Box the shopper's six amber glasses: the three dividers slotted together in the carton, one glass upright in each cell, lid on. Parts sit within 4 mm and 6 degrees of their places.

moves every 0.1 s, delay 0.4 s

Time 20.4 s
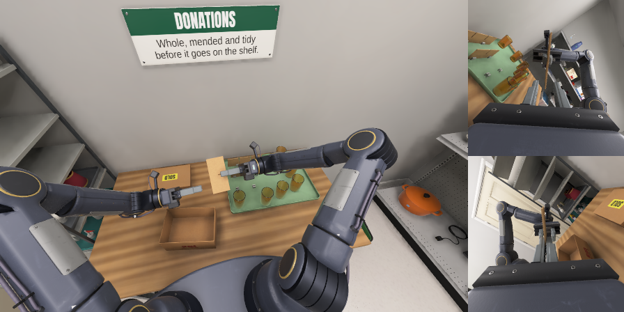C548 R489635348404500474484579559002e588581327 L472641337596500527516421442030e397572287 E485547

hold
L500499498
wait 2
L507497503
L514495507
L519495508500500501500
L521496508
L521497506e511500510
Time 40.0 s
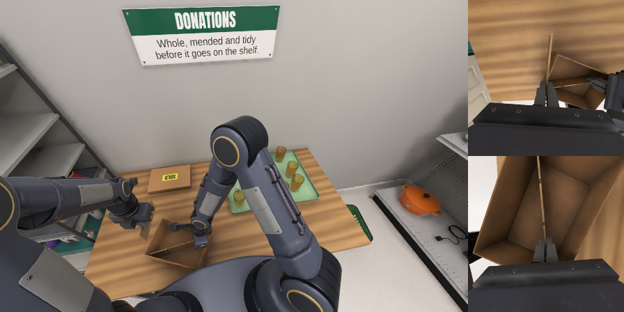C548 R463691304476597492471500596002e505561312 L421660309500600500600500505002e434539263 E485547

R504499501500504500500
R507498503500509500500
R509498505500512501500
R509498505500512500500
R508498505501513500500
R507498504501513500500
R506499505500513500500
R505499508500512500500
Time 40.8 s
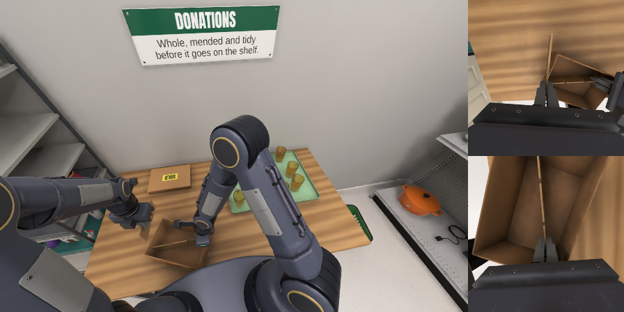C548 R466690306474597496485500599002e505559310 L421660309500600500600500505002e434539263 E485547

R506500514500508500500
R506500518500504500500
R506500522500501500500
R505499523
R506499523500498500500
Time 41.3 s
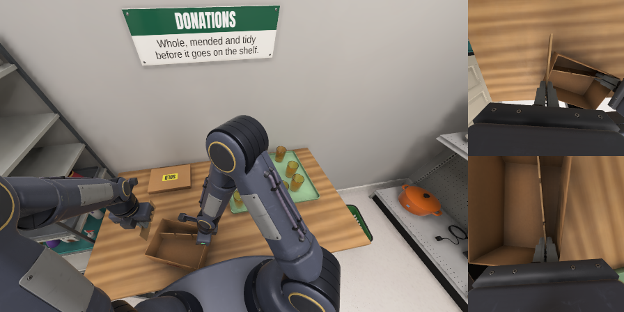C548 R469690310474597502506500600002e504558308 L421660309500600500600500505002e434539263 E485547

R505499523
R505500522
R505499522500499500500
R504499519
R504499515
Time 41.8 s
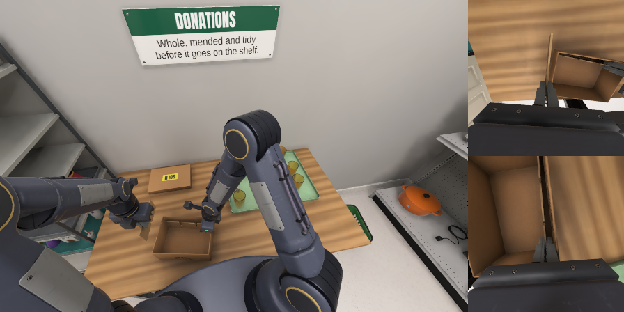C548 R472690324474597501505500600002e513560317 L421660309500600500600500505002e434539263 E485547

R502499508
hold
hold
hold
R501500499
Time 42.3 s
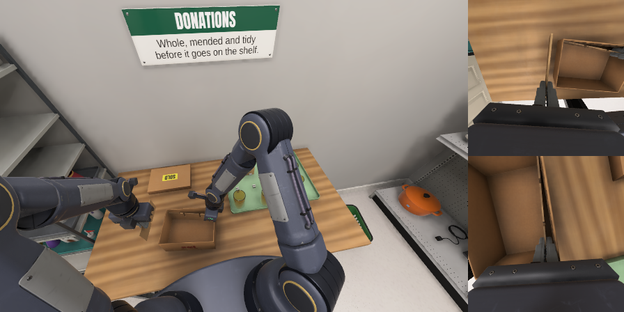C548 R473690331474597501504500600002e519562322 L421660309500600500600500505002e434539263 E485547

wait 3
R501499489500497500500
R501500479500495500500
R500500474501495501500
R500500475500496500500
R501501479500496500500
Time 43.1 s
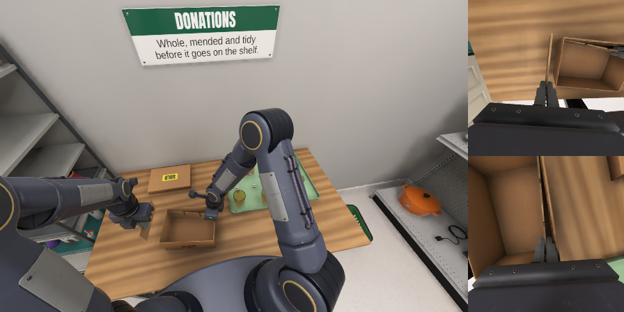C548 R473690329474597500502500600002e519562322 L421660309500600500600500505002e434539263 E485547

R501502486
R501501492
R501500497500499500500
hold
hold
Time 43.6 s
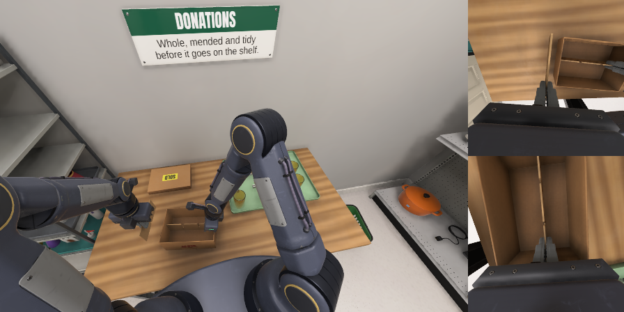C548 R473691319474597499496500600002e514560318 L421660309500600500600500505002e434539263 E485547

hold
R500499499 L513500500500496500500
R500499498 L527500501500491500500
L542500503500486501500
L550500503500483500500
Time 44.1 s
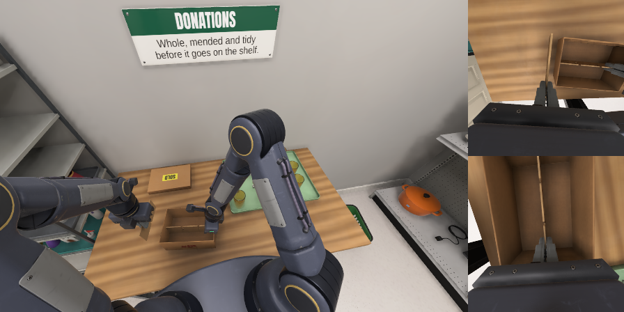C548 R473691319474597499495500600002e514560318 L422660309500600500600500506002e434539263 E485547

L551501503500482500500
L544504503500484500500
L529510502500490499500
L515516501
L504518500
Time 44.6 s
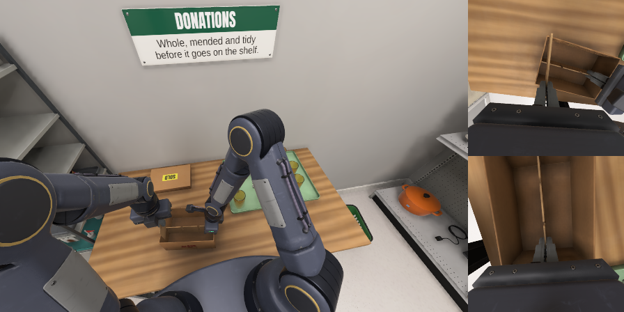C548 R473691318474597499495500600002e513560317 L444661311499600500595501532002e447538265 E485547

L500518499501501500500
L499512499501504500500
L499506498500507500500
L499502498500508500500
L499502499500508500500
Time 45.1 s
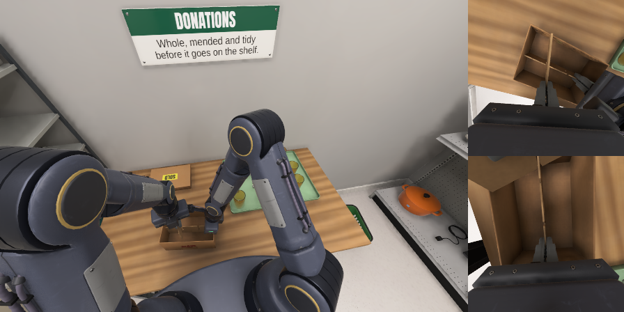C548 R473691318474597499495500600002e513560317 L449669312500600500593500537002e454541273 E485547

L498503499500508500500
L498503499500508500500
L499503498500508500500
L499502498500508500500
L498502499500509500500
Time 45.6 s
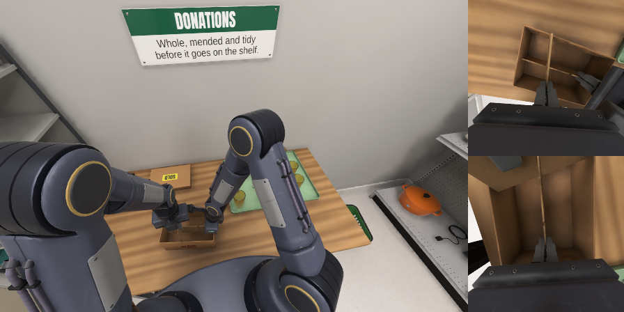C548 R473691318474597499495500600002e513560317 L448671311500600500597500525002e451543275 E485547

L499503499500508500500
L499505499500507500500
L499508499500506500500
L499512499
L500516499
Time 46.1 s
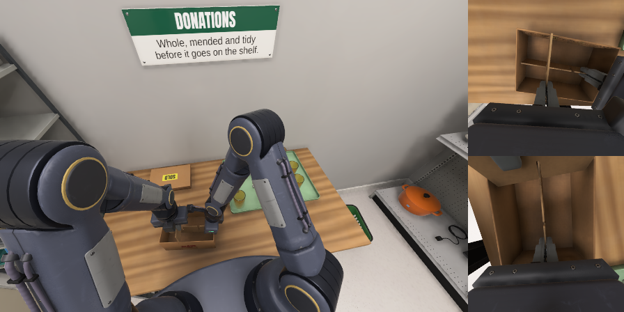C548 R473691318474597499495500600002e513560317 L448673311500600500600500510002e449543277 E485547

L501516499
L501514499
L500508499
L500503499
hold
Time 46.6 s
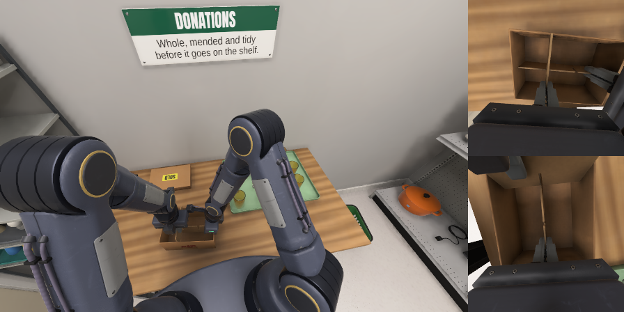C548 R473691318474597499495500600002e513560317 L447679311500600500600500505002e449547284 E485547

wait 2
L501502499
L501504500
L501505500
L500505500
L500505499
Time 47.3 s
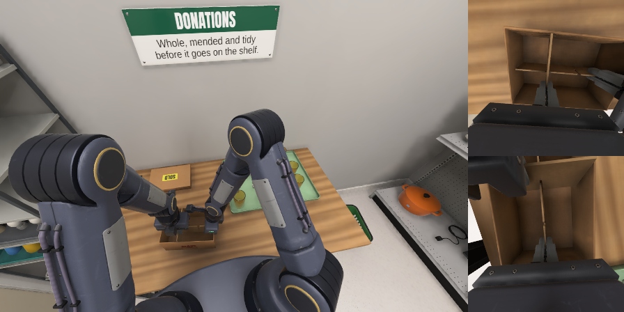C548 R473691318474597499495500600002e513560317 L447682311500600500600500505002e449549286 E485547

L500505499
L501506499
L501506499
L500505500
L500505500
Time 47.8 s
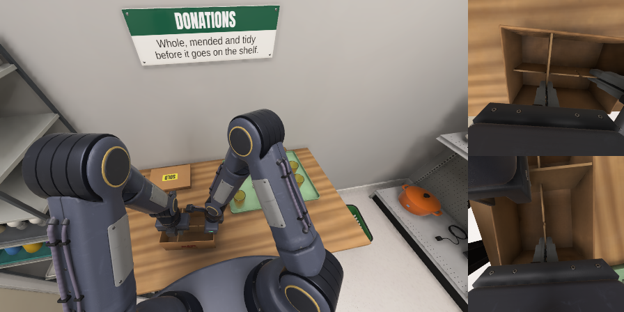C548 R473691318474597499495500600002e513560317 L447685311500600500600500505002e449551289 E485547

L500506499
L501506499
L500505499
L500505500
L500504500
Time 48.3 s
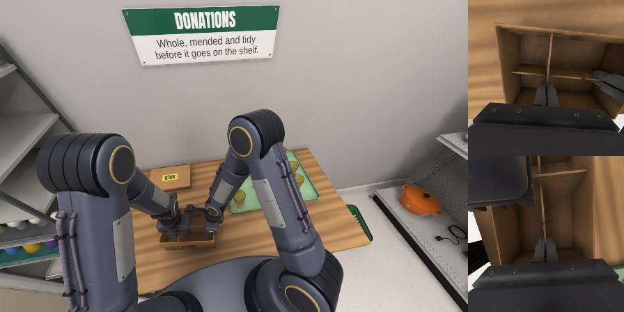C548 R473691318474597499495500600002e513560317 L447688311500600500600500505002e449554292 E485547

L501503499
L501503499
L500504499
L500499499
hold
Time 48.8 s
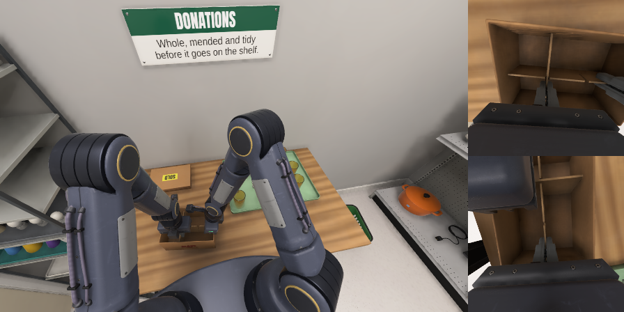C548 R473691318474597499495500600002e513560317 L447691311500600500600500505002e449556295 E485547

hold
hold
hold
hold
R500499499500500500528 L501500500501500500528
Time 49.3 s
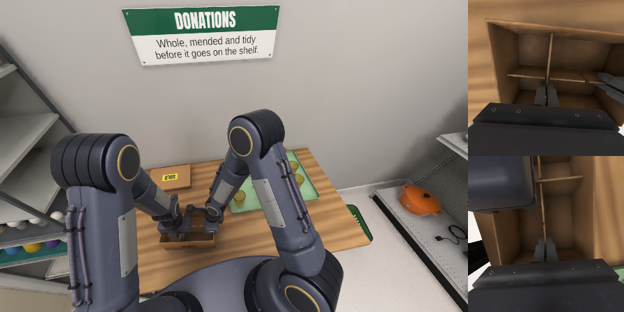C548 R473691318474597499495500600002e513560317 L447691311500600500600500505002e448556295 E485547

hold
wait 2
R501500500 L500499499
hold
R501498499 L500498499
R501488499 L500489499
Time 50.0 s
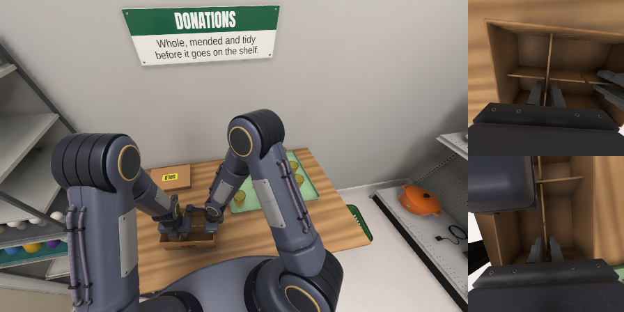C548 R473691318474597499495500600030e513560317 L447691311500600500600500505030e448556295 E485547

R502476499 L500476499
R504461500 L501461499
R507452501 L501452500
R513453512500499499500 L499450505
R518464524500499497500 L497454510
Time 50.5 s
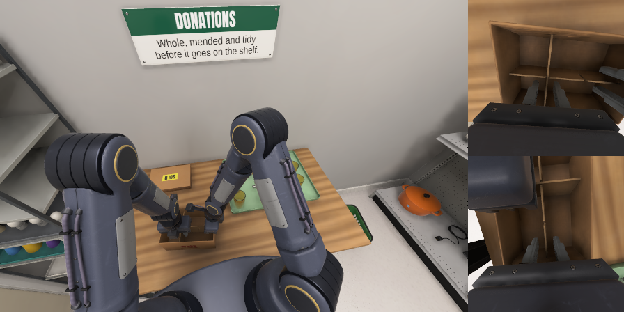C548 R474684318474597499495500600030e517556315 L447684311500600501600500505030e448552290 E485547

R523481539500498496500 L496462514
R526496546501498495500 L496470513
R528504549501498495500 L497477510
R529505550501497495500 L498483507
R529504549501497495500 L500491503
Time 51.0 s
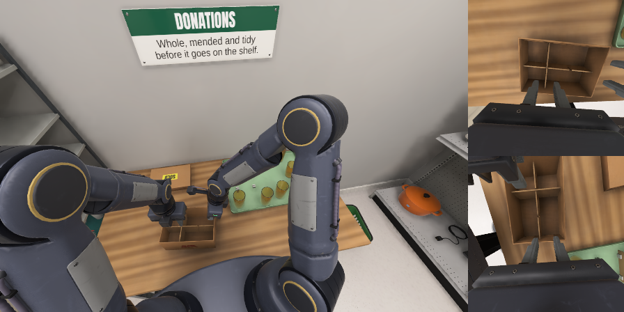C548 R481667328477597499494500600030e538548311 L446663315500600501600500505030e446540270 E485547

R529504550501498495500 L500496501
R528505550501498495500
R528505549501498495500
R528504549501497495500
R528504549501497495500
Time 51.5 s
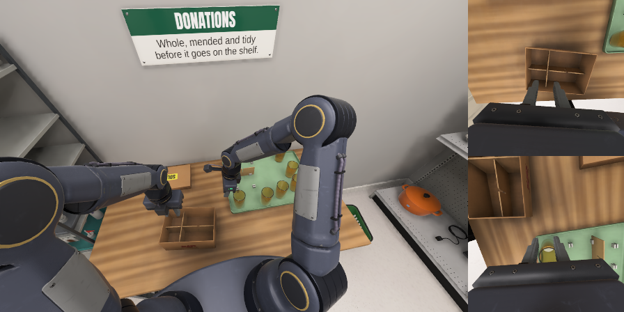C548 R495669354486599499489499599030e545554320 L445656318500600500600500505030e444538266 E485547

R526504546501498495500
R525503544501498496500
R520502536501498497500
R517502531501499497500
R512502522501499497500
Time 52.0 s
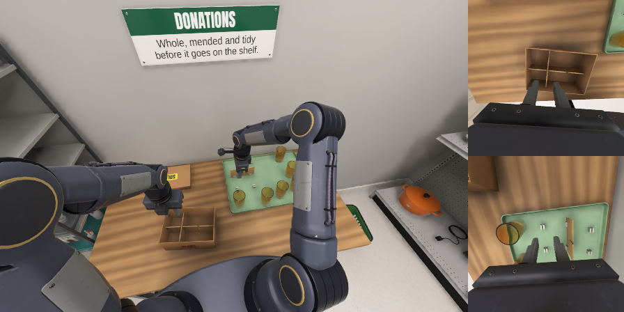C548 R510672380495600499484500599030e548565330 L445656318500600500600500505030e444538266 E485547

R509501516
R505499508
hold
hold
hold
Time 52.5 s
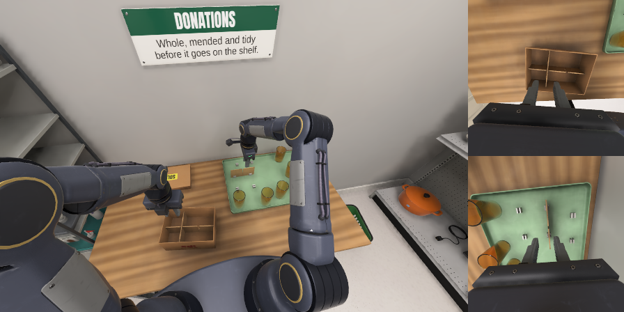C548 R518673396500600500482500598030e548573336 L445656318500600500600500505030e444538265 E485547

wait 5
R499499499
hold
hold
hold
R495508498
R490517497
R488524497
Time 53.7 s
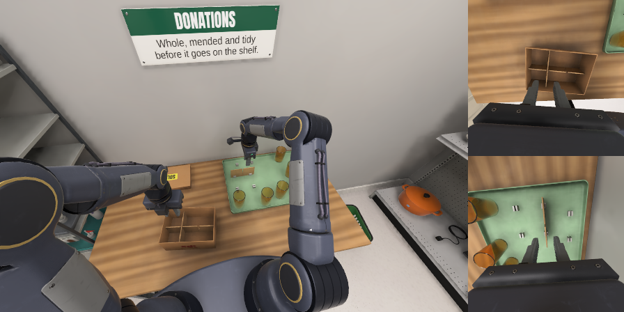C548 R518673396500600500482500598030e548573336 L445656318500600500600500505030e444538265 E485547

R490525498
R494525498
R497523498
R499518498
R500513499
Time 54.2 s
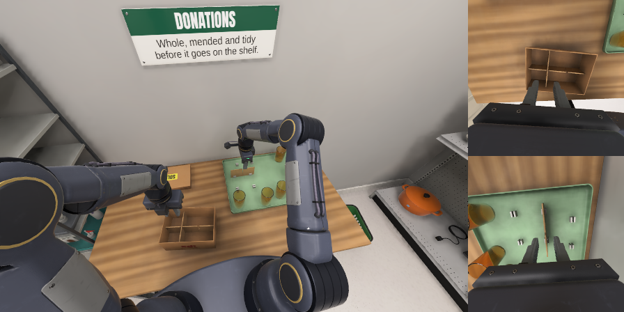C548 R514682395500600500482500598030e545578339 L445656318500600500600500505030e444538266 E485547

R500506499
R500502499
hold
R500499499500500500470
hold
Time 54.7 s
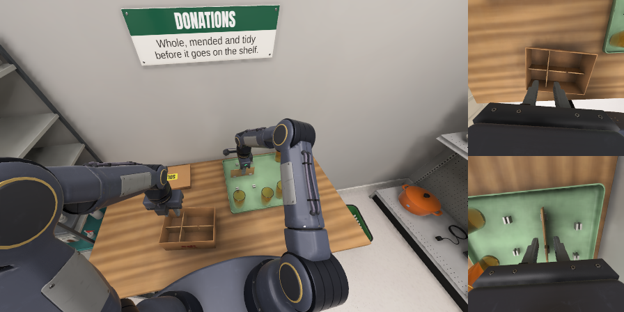C548 R513691395500600500482500598030e543583341 L445656318500600500600500505030e444538265 E485547

hold
hold
hold
hold
hold
hold
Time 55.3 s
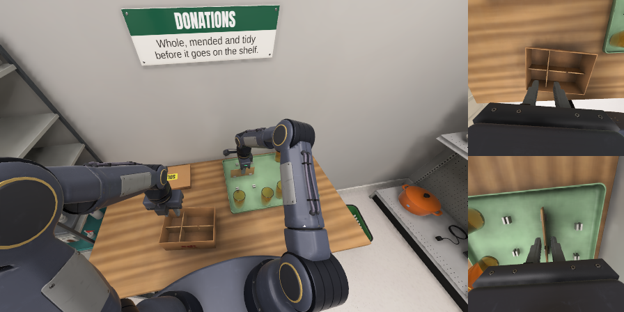C548 R513691395500600500482500598005e543583341 L445656318500600500600500505030e444538265 E485547

R500488499 L502499500501501498500
R500474499 L504499502503502495500
R499458499 L507498504505502491500
R499449498 L509497505506503488500
R497445494497502503500 L510496506507503486500
R495449489494503506500 L510495506508503486500
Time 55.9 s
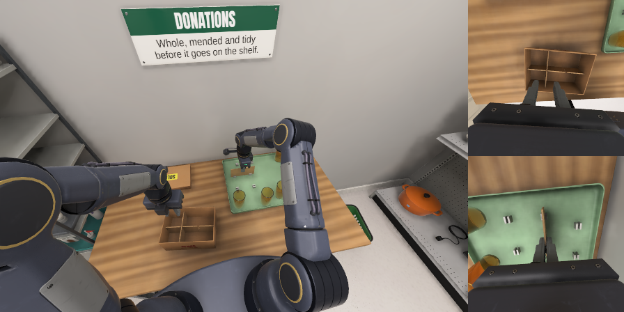C548 R513686395500600500482500598002e544580340 L446656319503600502600497503030e443538265 E485547

R493461484491505510500 L510495506508503486500
R491473481490507513500 L510496506507504486500
R490484479489507514500 L510495507507504486500
R489489479488507514500 L510495507507503486500
R489491479488507515500 L510495506508503485500
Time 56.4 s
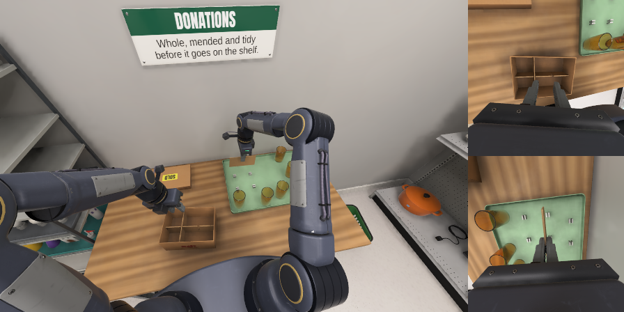C548 R511660390489599492487507599002e549568333 L452654323529595514596471495030e431539263 E485547

R489491479488507515500 L510495505508504485500
R489490479489507514500 L510494505508504486500
R489489480488507514500 L510494505507503486500
R489489480488508514500 L510494505507503486500
R490490481489508514500 L509494506508504486500
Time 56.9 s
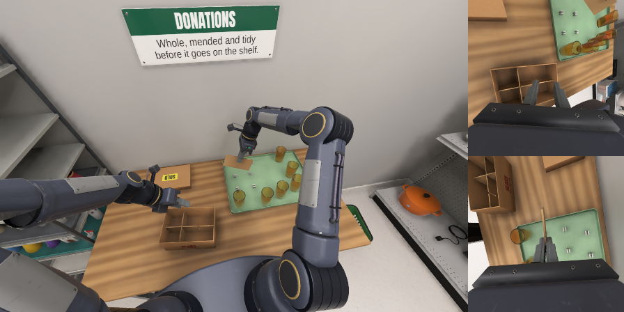C548 R506655381465591477495523597002e559569331 L456652326551583523586451485030e419543263 E485547

R490490480489507514500 L509493506508504486500e485512512
R490489480488507515500 L509493505508503486500
R490489481488507515500 L510493505507503486500
R490489481489507515500 L509494505507504485500
R490488481489507514500 L508493505508504486500
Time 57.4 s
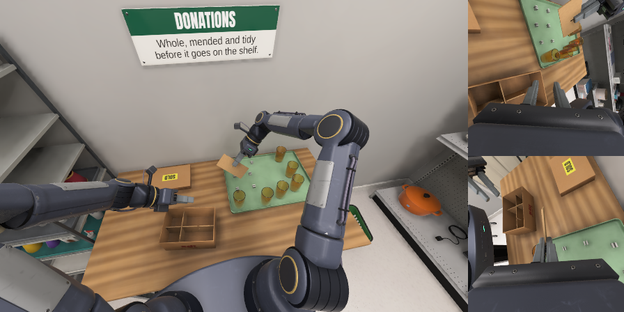C548 R500650371440573466500542591002e568570330 L461649329571564529570434473030e410548267 E485547

R490488481488507514500 L508493505508503486500
R491488481488507514500 L508492504508503486500
R491488482489507514500e513507498 L508493504507503486500
R491488482489507514500 L508493504507503486500
R492488483489507514500 L507494503507503487500
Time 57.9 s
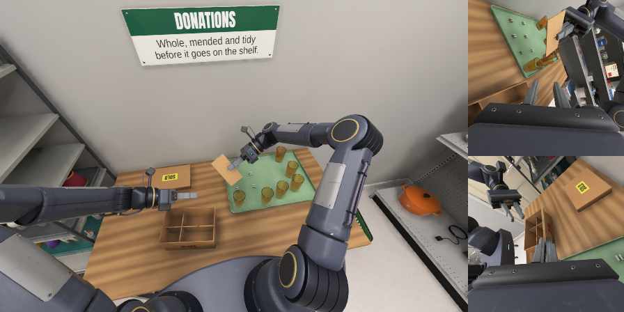C548 R495645361420547462498560580002e577573328 L466646333586540531550424459030e402557273 E485547

R493489484489507513500 L506494503507503488500
R494490486490506512500 L506494503506503489500
R494491487492505511500 L505495502504502491500
R495492490494504509500 L503496501503501493500
R497494491495503506500 L503497500503501494500
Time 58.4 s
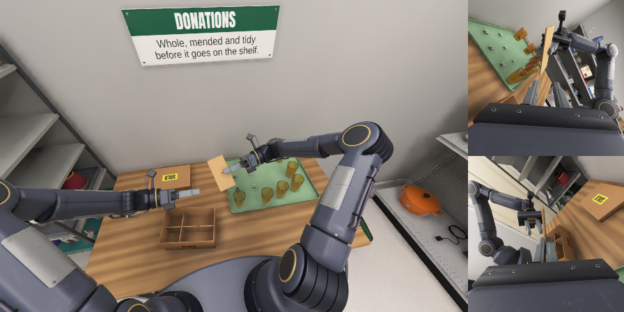C548 R491639353407518467491574567002e585578327 L469643335595515529529420447030e394568280 E485547

R498496494496502504500 L502498500502501496500
L501499500501501498500
R499499498500501501500
hold
hold
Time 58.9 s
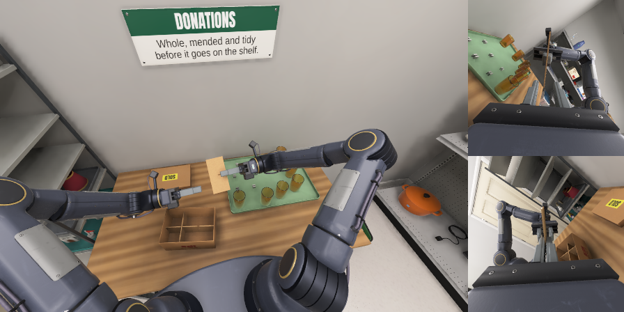C548 R488635348404500473484579559002e589582327 L471641336596501527517421442030e392575284 E485547

R501499499
L500499499
hold
hold
hold
L510497504
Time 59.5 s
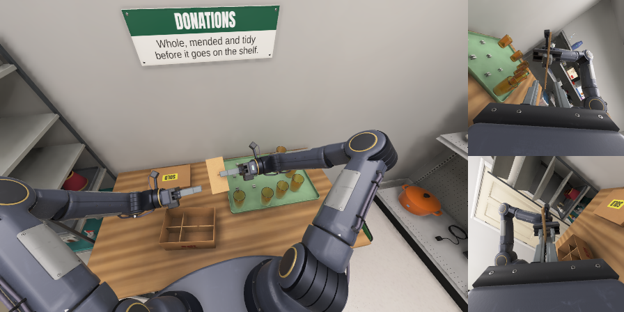C548 R488635348404500474484579559002e590583327 L471641336596500526516421441030e391575284 E485547

L521495509501500500500
L527495511
L525497509
L522498506
L517499504
hold
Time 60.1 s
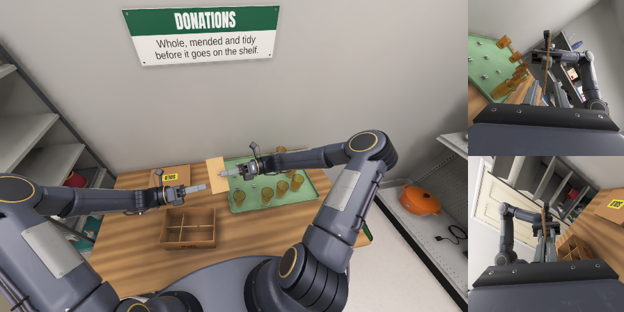C548 R488635348404500474484579559002e590583327 L480639340596500526516421441030e394576287 E485547

L502499500
hold
L500499498500500500470
Le504499502
hold
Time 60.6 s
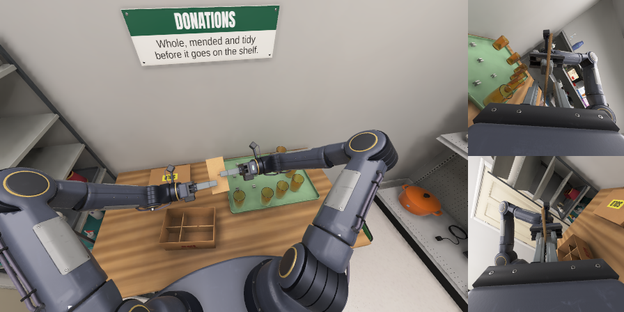C548 R488635348404500474484579559002e590583327 L485639342596500527516421441030e396577291 E485547

hold
hold
L500499499
hold
hold
R500500499500500500528
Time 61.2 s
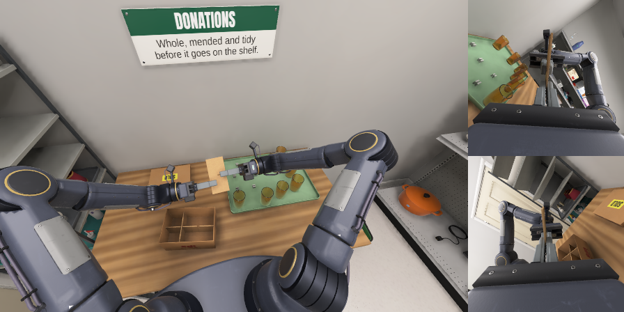C548 R488635348404500473484579559002e590582327 L485639342596500526516421441002e397577291 E485547

hold
hold
hold
hold
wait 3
R505499500 L495500497
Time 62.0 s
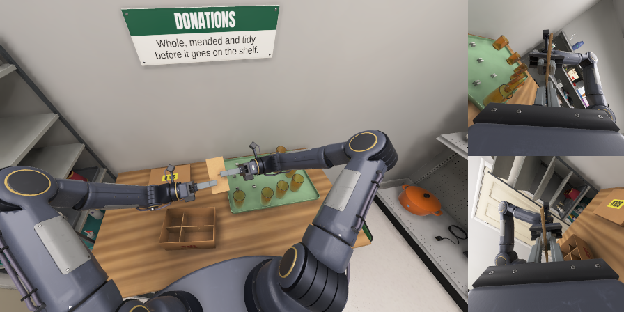C548 R488635348404500473484579559030e590583327 L485639342596500526516421441002e397577291 E485547

R516499503 L486500495500500501500
R527501506501500498496 L482502492499500504500
R533504508501500495500 L484505489497500510500
R527508507502500491500 L490508488495500514500
R516513504503500486500 L494510488495499517500
R506517501504501482500 L495511488495499518500
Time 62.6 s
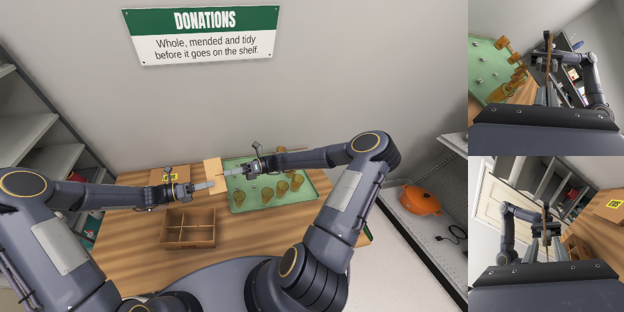C548 R496636350404502474485579559030e592581324 L480640340596504527519421442002e396575288 E485547

R502518500504501480500 L494510487494499518500
R502518500504501481500 L494510487494500518500
R503518501505501481500 L494510487494500519500
R504518501505501480500 L494510488494499519500
R504517501504501480500 L493510487494499518500
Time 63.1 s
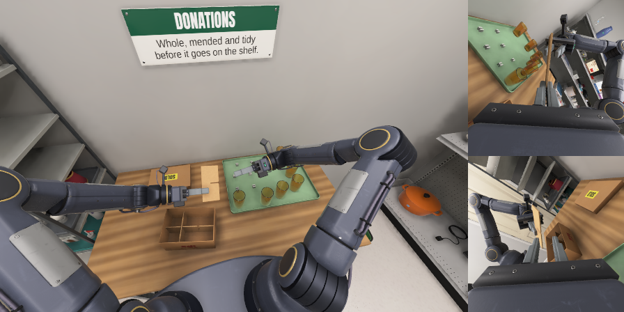C548 R502644353408530475508577564026e589573320 L477645334590535526544425450002e402561280 E485547

R504517500504501481500 L493510487495499518500
R504517501504500481500 L493510487495499518500
R505517501504500481500 L493509487494499518500
R505517501505501480500 L492509487494500518500
R505517501505501480500 L492509487494500519500
